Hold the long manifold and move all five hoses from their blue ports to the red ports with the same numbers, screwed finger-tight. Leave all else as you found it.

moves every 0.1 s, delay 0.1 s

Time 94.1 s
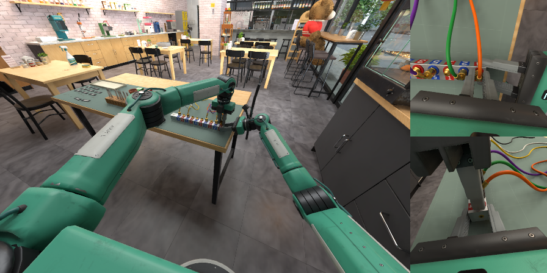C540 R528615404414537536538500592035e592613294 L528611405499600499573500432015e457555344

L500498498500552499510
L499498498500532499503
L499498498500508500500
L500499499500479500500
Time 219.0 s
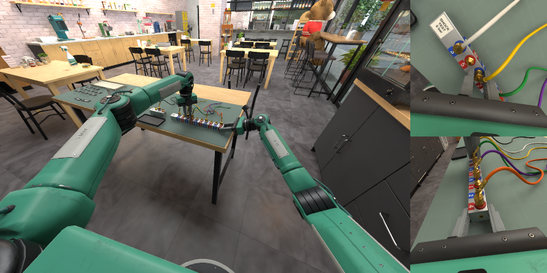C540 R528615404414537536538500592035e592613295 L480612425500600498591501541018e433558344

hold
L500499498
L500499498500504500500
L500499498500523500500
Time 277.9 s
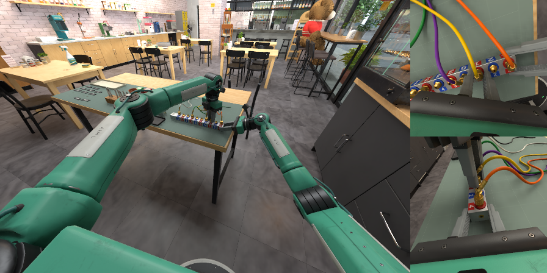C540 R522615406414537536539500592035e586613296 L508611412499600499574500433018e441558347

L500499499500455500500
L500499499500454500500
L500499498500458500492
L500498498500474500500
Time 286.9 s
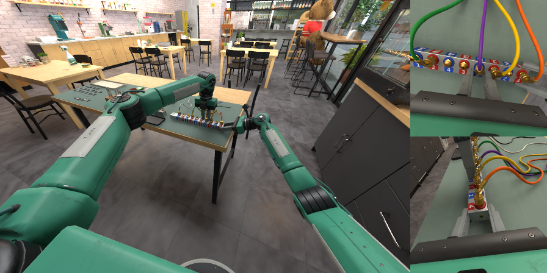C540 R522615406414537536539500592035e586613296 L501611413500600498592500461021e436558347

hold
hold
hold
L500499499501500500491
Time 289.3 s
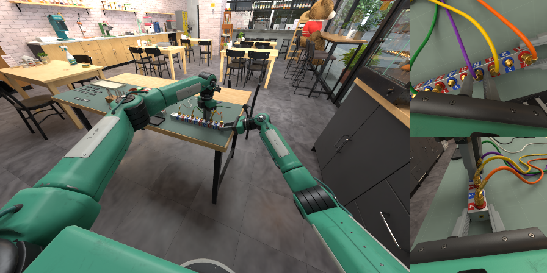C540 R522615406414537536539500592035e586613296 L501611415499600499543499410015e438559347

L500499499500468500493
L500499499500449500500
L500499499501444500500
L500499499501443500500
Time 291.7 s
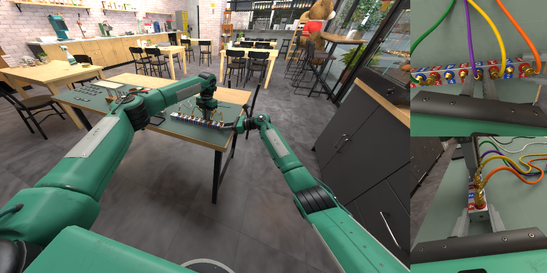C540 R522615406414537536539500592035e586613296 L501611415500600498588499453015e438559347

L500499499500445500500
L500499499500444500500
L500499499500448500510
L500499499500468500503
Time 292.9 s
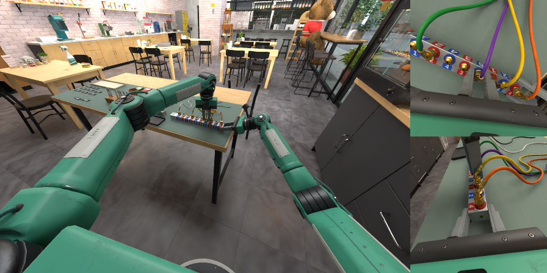C540 R522615406414537536539500592035e586613296 L501611415500600499594500467018e437559347

L500499499500555500500
L500499499500555500500
L500499499500548500492
L500499498500510500500
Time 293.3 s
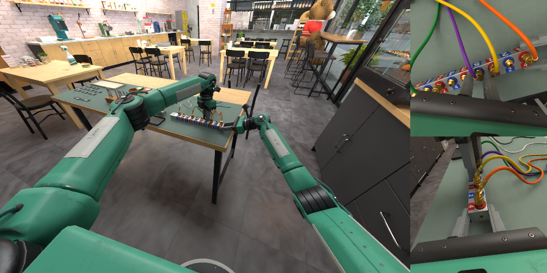C540 R522615406414537536539500592035e586613296 L501611415500600499543499410015e438559347

L500499499500467500493
L500499499500448500500
L500499499501445500500
L500499499500445500500e503498499
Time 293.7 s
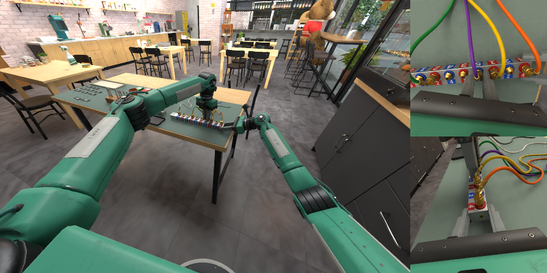C540 R522615406414537536539500592035e586613296 L501611415500600499588500453015e437559347

L500499499500444500500
L500499499500444501500
L500499499500448500510
L500499499500468500503
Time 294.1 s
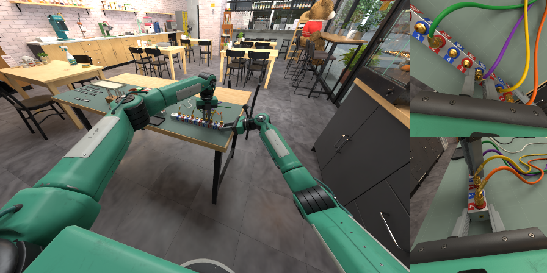C540 R522615406414537536539500592035e586613296 L501611415500600499595500532016e437559347

hold
L500499498500498501500
L500499498500503500500
L500499498500523500500
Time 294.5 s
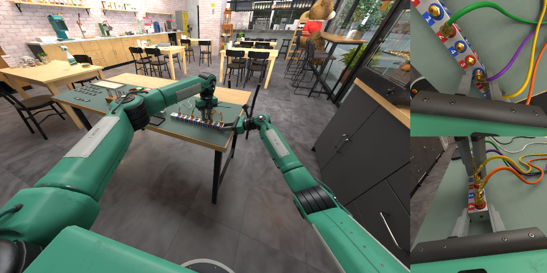C540 R522615406414537536539500592035e586613296 L501611415500600499592501540018e438559347

L500499499500545500500
L500499499501554500500
L500499499501555500500
L499499498500555500500
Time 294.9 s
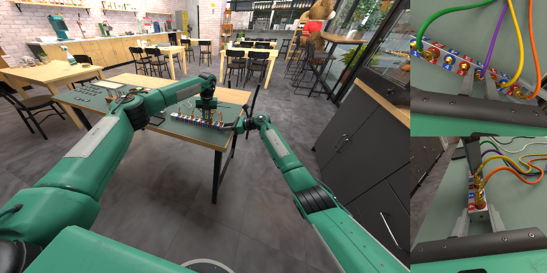C540 R522615406414537536539500592035e586613296 L501611415500600499595500468018e437559347

L500499498500556500500
L500498499500555500500
L500498499500552500500
L501499499500533500500
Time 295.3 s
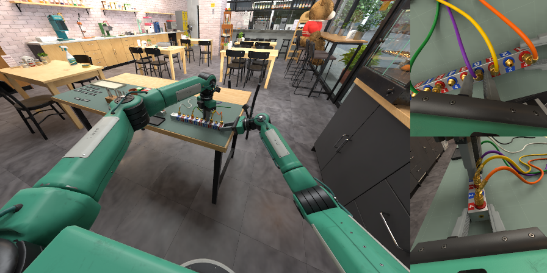C540 R522615406414537536539500592035e586613296 L501611415500600499542499409018e437559347

L500499498500512500500
L500499498
hold
hold
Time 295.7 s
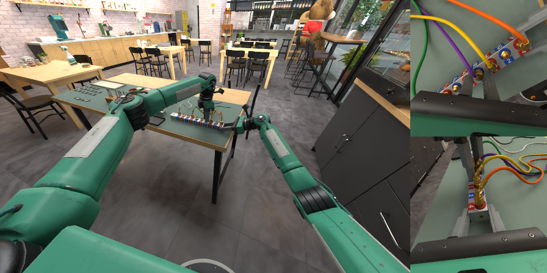C540 R522615406414537536539500592035e586613296 L501611415500600499532499405018e437559347

L501499499500500500492
L501498499500496500500
L500498499500477500493
L500498499500456500500
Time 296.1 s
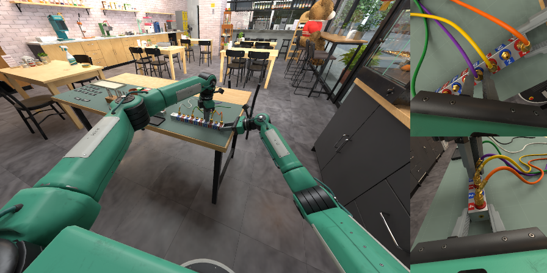C540 R522615406414537536539500592035e586613296 L501611415499600499545499411015e438559347

L500498499500447500500
L500498499501444500500
L500498499501444500500
L500498499500444500500
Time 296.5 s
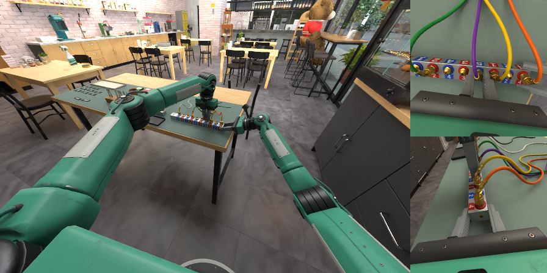C540 R522615406414537536539500592035e586613296 L501611415500600499596500472015e437559347

L500498499500444500500
L500498499500448500510
L500499499500468500503
hold
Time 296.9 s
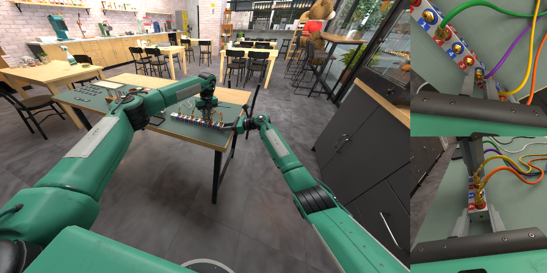C540 R522615406414537536539500592035e586613296 L501611415500600499592500540018e437559347

L500499499
L500499499500504500500
L500499499500523500500
L500499498500544500500
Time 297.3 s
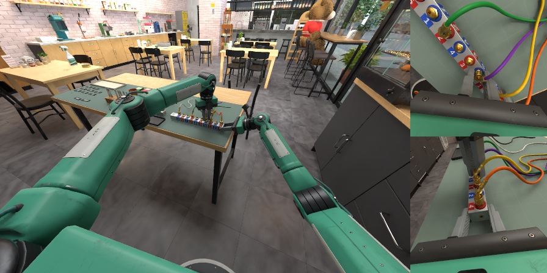C540 R522615406414537536539500592035e586613296 L501611415500600499596500528018e438559347

L500499498501554500500
L500499499501555500500
L500498499500555500500
L500498498500555500500
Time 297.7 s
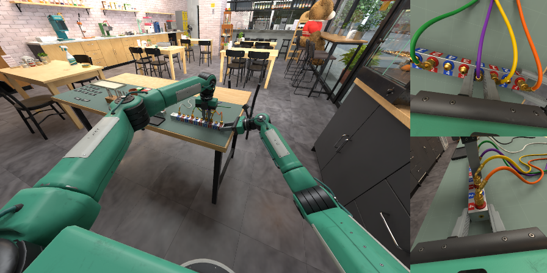C540 R522615406414537536539500592035e586613296 L502611415500600499586500449018e438559347

L500499498500556500500
L500499499500548500492
L500499499500510500500
L500499499500468500500
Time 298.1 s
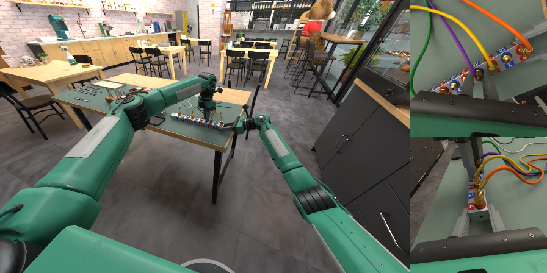C540 R522615406414537536539500592035e586613296 L501611415500600499546499411015e438559347

L500499499500448500500
L500499499500444500500
L500499499500444500493
L500499499500444500500
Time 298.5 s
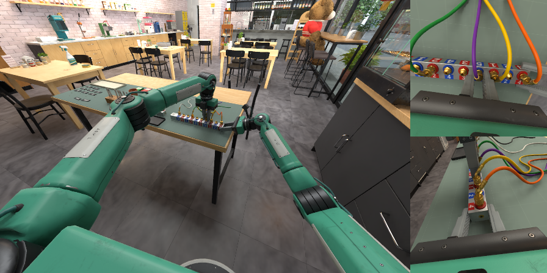C540 R522615406414537536539500592035e586613296 L501611415500600499596500472015e438559347

L500499499500444500500
L500499499500449500510
L500499499500468500503
L500499499500488500500
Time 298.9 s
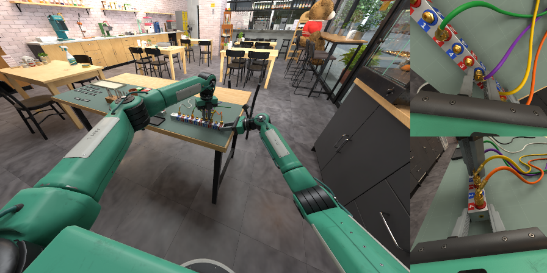C540 R522615406414537536539500592035e586613296 L501611415500600499592500540023e438559347

hold
L500499498500504500500
L500499498500524500500
L500499498500544500500
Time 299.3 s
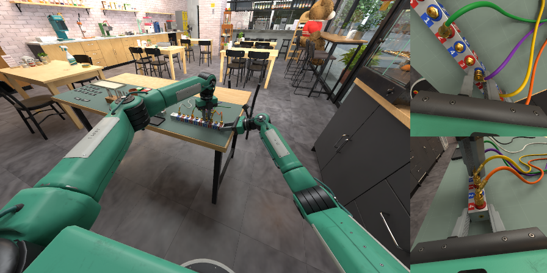C540 R522615406414537536539500592035e586613296 L501611415500600499596500528018e438560347

L500498499501554500500
L500498499501555500500
L500499499500556500500
L500499498500556500500
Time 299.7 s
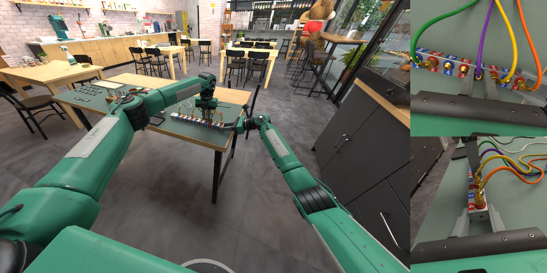C540 R522615406414537536539500592035e586613296 L501611415500600499586499448018e438559347

L500499498500555500500
L500499499500548500492
L500499499500509500500
L500499499500468500500
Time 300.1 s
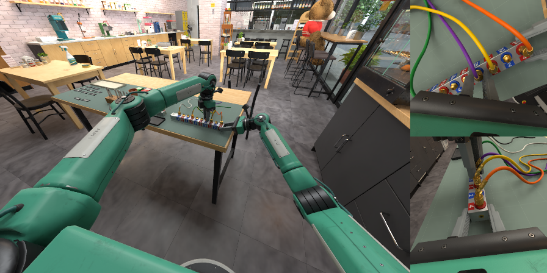C540 R522615406414537536539500592035e586613296 L501611415500600499546499411015e438559347

L500499499500448500500
L500499499500444500493
L500499499500444500500
L500499499500444500500
